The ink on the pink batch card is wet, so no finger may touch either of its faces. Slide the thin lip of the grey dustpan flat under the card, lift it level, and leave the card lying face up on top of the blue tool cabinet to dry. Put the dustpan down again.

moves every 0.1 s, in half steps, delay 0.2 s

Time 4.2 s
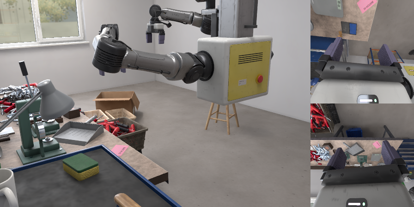C516 R500535697497600500569502428094e580509687 L450559583500600503585498552094e461528502

hold
B500501502
B500503509
B500506518
B500509527
B500512536
B501515544
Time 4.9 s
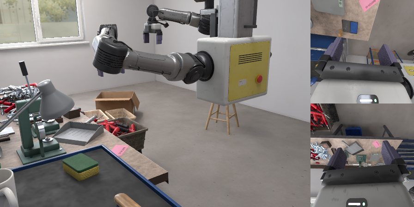C516 R495535693497600500572502430094e576509686 L449559577500600503583498555094e462528497

B502518551
B502521558
B503523564
B505525569
B507526574
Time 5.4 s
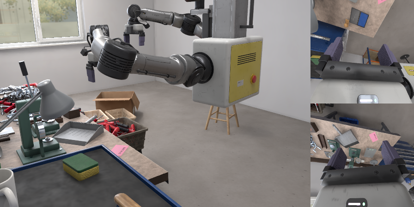C516 R464535665497600499585502447094e544509675 L444559541499600503570498571094e474528465

B509528577
B510529580
B512528581
B515527582
B516526581
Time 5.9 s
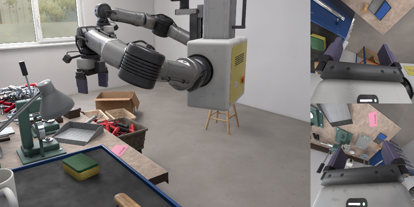C516 R432535624497600498596502471094e511509657 L445559499498600503549498587094e491528437

B517525580
B518523577
B518521574
B518518569
B517515564
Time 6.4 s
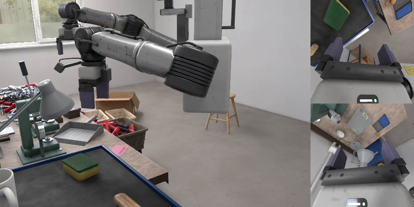C516 R407535572498600498600502501094e472509626 L456559457497600503521498598094e519528411

B516513558
B514510551
B512508543
B510506535
B508505527
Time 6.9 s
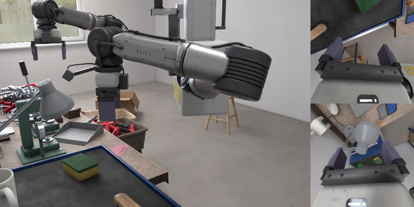C516 R397535533498600497597502523094e448509599 L471559432497600502499498600094e544528400

B505503518
B503501509
hold
hold
hold
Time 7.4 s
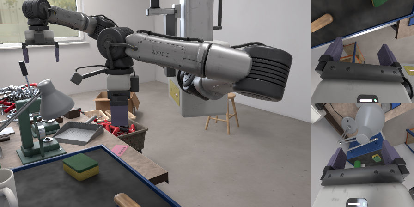C516 R396535520499600497595502530094e440509588 L477559425497600502491498600094e554528398

hold
hold
R499500502500500500460
R498506513500500500460
R496512527502502501460
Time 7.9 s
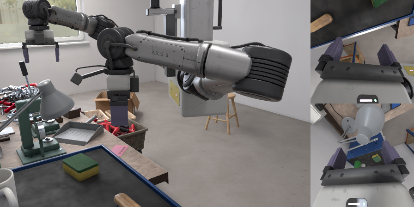C516 R396535520499600497595502530094e440509588 L476559425497600501491498600094e554528398

R492522552504504502500
R489532573504506500500
R487540590504508500468
R485546598506510501500
R484548599506508501500
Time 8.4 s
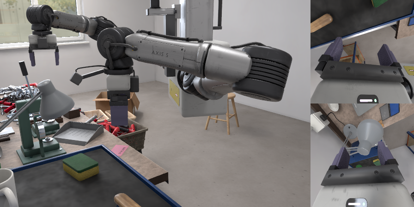C516 R394542536498600500597502526066e438511603 L476559425497600502491498600094e554528398

R487546598506508501500
R487546598506508501500
R487548598506510501500e509516576
R488550597507510499500e514516571
R488548597506510501500
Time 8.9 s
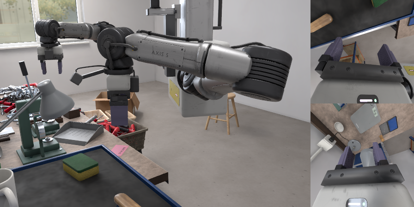C516 R390555563497600506598502518052e438517627 L476559425497600502491498600094e554528398

R490552598506508501500
R490552598507508499500
R490552598507510499500
R491554596506510501500
R493554595506510501500
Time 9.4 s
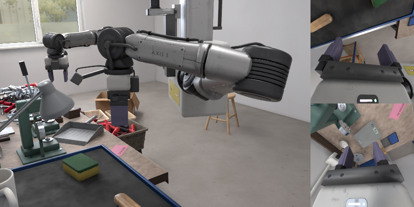C516 R387567587497599512599501510052e441522641 L477559425497600502491498600094e554528398

R493554595509510500500e523522549
R493556595509510500500e523520545
R494558593507510499500
R496560594507512499500
R497560592507512499500
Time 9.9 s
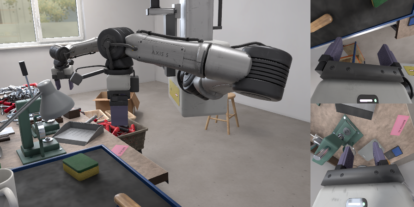C516 R385584615499598519600501500052e448531658 L476559425497600502491498600094e554528398

R497560592509510500500
R498562590509510500500
R500564589509512500500
R503566589509512500500e514524521
R504566587507512499500
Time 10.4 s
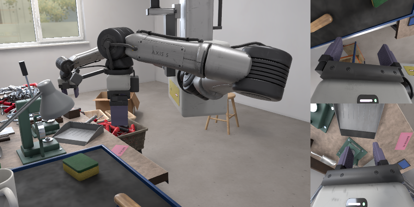C516 R385601640502596527599501489052e453540667 L476559425497600502491498600094e554528398

R505568585508512497500
R506572583510512498500
R507572581510512498500
R509574580510514498500
R511574577510514498500
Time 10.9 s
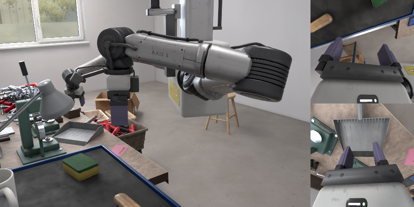C516 R386620663508594533598500478052e456548670 L477559425497600501491498600094e554528398

R513572569508512497500
R513564560508510497500
R510548543505508498500
R505530525504504500500
R501512512502502501500
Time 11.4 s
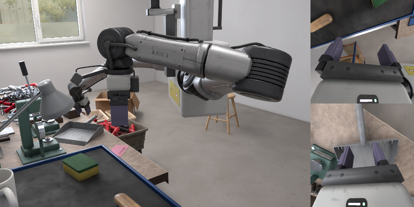C516 R389637680514591539595499468052e455556669 L477559425497600501491498600094e554528398

hold
R500500500
hold
R502502501
R504510506
R507522512
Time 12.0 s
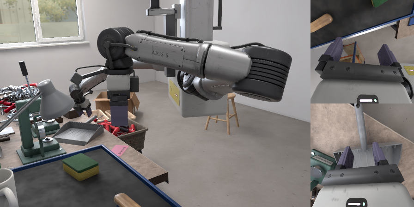C516 R390640682514591540594500466052e455559668 L476559425497600501491498600094e554528398

R513542520500502500500
R516560526
R515562528
R511552523500500500460
R507538517500500500460
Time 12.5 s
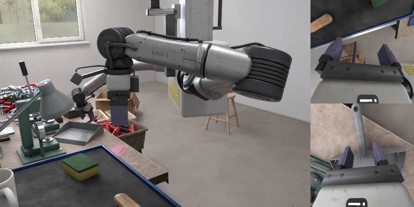C516 R393650687515591540594500465052e455566667 L477559425497600501491498600094e554528398

R505526513500500500460
R501514507
hold
R500500500500500500460
R500500500500500500466
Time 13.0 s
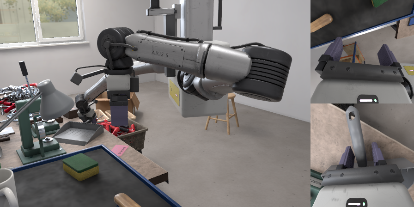C516 R394658691515591539594499465043e454570665 L477559425497600501491498600094e554528398

hold
hold
R500490496500500500500e499486502 L500510500500500500460
R499476493e501474507 L499522502500500500460
R498452490 L496542507500498500460
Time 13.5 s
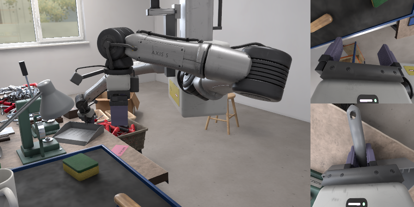C516 R394658691515591539594500465022e454569665 L476559425497600501491498600094e554528398

R503436490497496501500 L496560509498496499460
R524432505496492503500 L497568510499498497460
R552440526497490501500 L497566510501498498460
R565450536498490499500e578468568 L500550509500498500460
R559460534498490499500e576484558 L500530504500498500460
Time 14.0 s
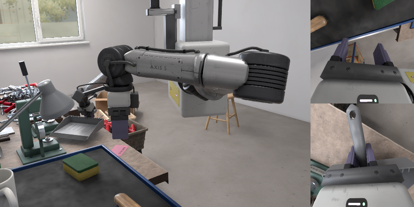C516 R396646690514590541595500468022e459560672 L476571426498600501490499599064e553530398

R541474525499494502500 L499514502500500500460
R524486514499496502500 L497504501500500500463
hold
R502496501
R500498500
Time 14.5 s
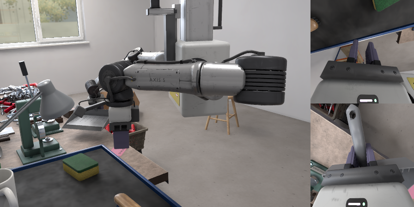C516 R410637697510590542597500475022e475555685 L476579428498600501489499599019e552532397

hold
hold
L500500500
B497499497
R498498499496500500500 B489495488
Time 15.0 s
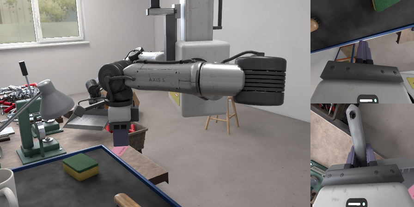C516 R410637697510590543597500476022e476555685 L476579428498600501488499599000e552532397

B478488474
B466482461
R510498512 B456477451
B451471444
B449467439
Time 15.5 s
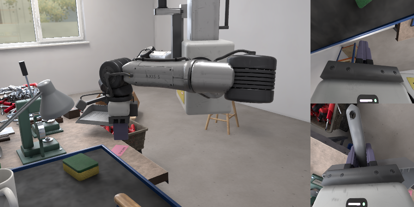C516 R439637719515590540594500465022e504555700 L475579444498600501499499600000e549532405

B449464438
B452463440
B458464445
B466468452
B474474462
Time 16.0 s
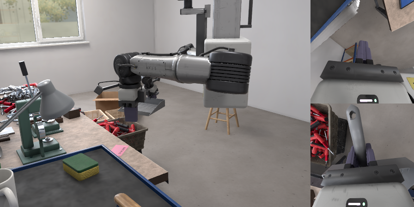C516 R507637759524590536584500445022e564555726 L480579483499600502522499598000e542532428

B484482475
B493492489
hold
hold
hold
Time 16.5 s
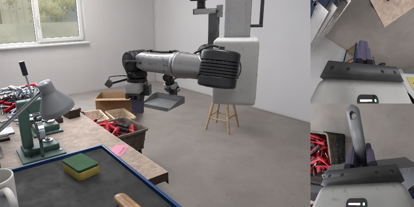C516 R532637771526590534579500439022e587555733 L483579497499600502530499595000e540532438

hold
hold
hold
hold
hold
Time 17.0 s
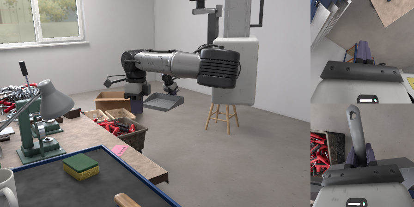C516 R531637770527590534579500439022e586555732 L482579497499600502529499596000e540531438

hold
R494500490 L497514501
R482500478499496502500 L495530502
R466502456499492502500 L489556508
R454504439500490500500 L485580513
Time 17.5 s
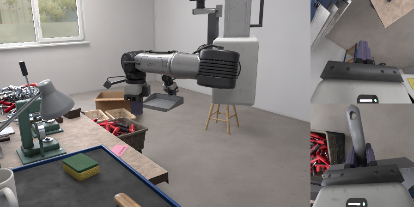C516 R530637769526590534579500439022e586555733 L482581497499600502530499596000e540532438

R443506425498490499500 L478594522500498500500
R438506418497488501500 L473598531
R437506415499488502500 L469598545
R438506414500488500500e436498484 L467594553
R437506415500486500500e434498481 L465586561498498499500
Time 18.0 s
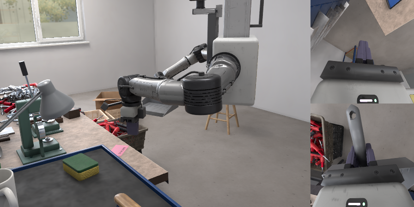C516 R515639748523590538585500448022e574556730 L475607504499600502529499596000e528556440

R435506414499486502500 L464578569
R437508415497488501500 L462572577
R437508415498488499500 L460566581
R435506414500486500500 L460558585499498502500
R436506413499486502500 L458552589
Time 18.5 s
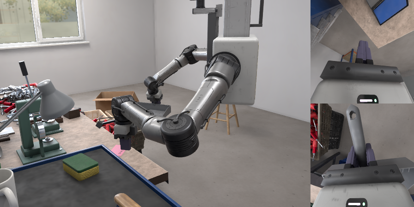C516 R498641725519589541591500458022e556557724 L466628523500600501528499596000e514588457

R436506413499488502500 L458546593
R437506415500488500500 L460544594500500500500
R437508415498486499500 L459538596
R439510416497488501500e435510446 L458534598500498500500
R452518425500492500500 L458530599
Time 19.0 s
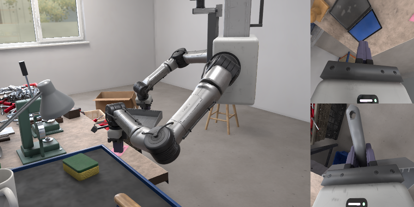C516 R482643704515588545595500468022e541560714 L456640546500600500527500596000e504602477

R466524438502494501500 L460528599
R482526455502496501500 L461528597
R492520471 L466534590
R496510489500500500500 L476548571
L488560547
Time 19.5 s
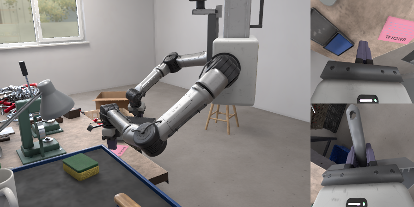C516 R472649687512587547597501474022e527566700 L444649575500600500526500597000e492608509

L497554525
L502538510
R501498498 L501518503
hold
L498500499
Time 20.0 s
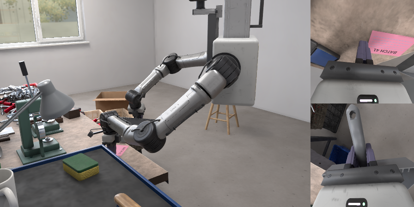C516 R472650687512587548597500474022e526566699 L443660582500600500526500597000e492611517

hold
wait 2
R495506491 L502510501500498500500
R489512481498498499500 L501520503
R487516471 L502524501
R490516466 L500520500
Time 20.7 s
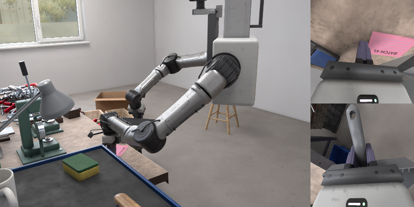C516 R471650686512587548597500474022e525567697 L443662582500600500525500597000e493612517

R491514469 L500512500
R492510471
R493506474
R494504472
R490504466
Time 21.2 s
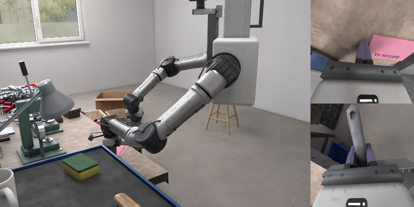C516 R469654677512587547597500475022e521571692 L443664582500600500525500597000e493612518

R488502456
R487502449
R487502449
R485502448
R487500449
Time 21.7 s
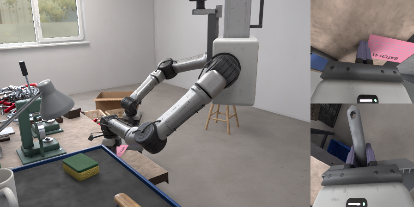C516 R466655668512587548597500475022e518573685 L443664582500600500525500597000e493612518

R490500457 L499506502
R492500471497500501500 L500504500500498500500
R495494487495500502500 L499496493
R498488499492500503500 L495482484
R501484507485500504500 L490456471
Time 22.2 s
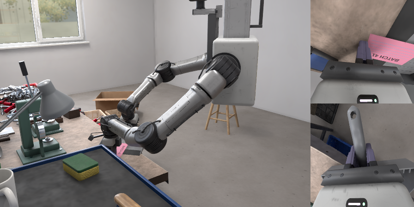C516 R463656656512587548597500475022e514575676 L443664582500600500525500597000e493612518

R501482512479500505500 L488434461
R502482514477500506500 L488424456
R503484513478500505500 L489428459
R502488510485500504500 L492446467
R499492506489500504500 L495468479
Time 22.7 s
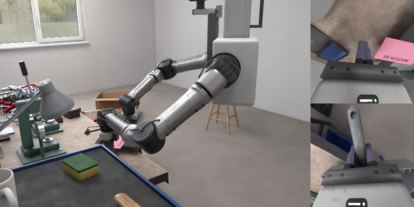C516 R464652658509594534597500475022e518571687 L441649573500600500524500597000e491606507

L497484492
hold
L500500500
hold
R501498498 L498498499500500500540
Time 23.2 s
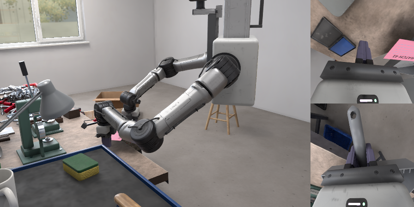C516 R464651659507596528597500475022e520571689 L440643569500600500524500597000e490605505

R501492498497506501500 L497488496499502502540
R502482496497512501500 L496474489500502504540
R501464489498520499500 L494448481500504509540
R503448481498526499500 L492426471499506511540
R505436476497532501500 L489408463499506515540
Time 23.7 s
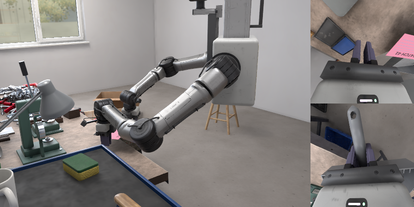C516 R465647658510596528594500467022e520569690 L439637567496600500526501597021e489602502

R507428472497536501500 L490398462500506518540e486444451
R509424469498538499500 L495396464500508518540e485428444
R509422464498538499500 L500398464500508518540e490428444
R511420461498538499500 L505398462499508520537e497438447
R511418461499536502500 L511398463500510522500e501430445
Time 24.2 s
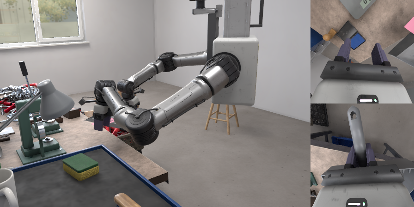C516 R466630651518596523580500440022e519562690 L437613558482598501532505595062e487591492

R511418459499536502500 L519398467502512523500e507436445
R511416456498538499500 L525400468502512523500
R511414454498538499500 L531410473504510524500
R511414454499536502500 L536424477504510524500
R512412453499536502500 L531446486502508519500
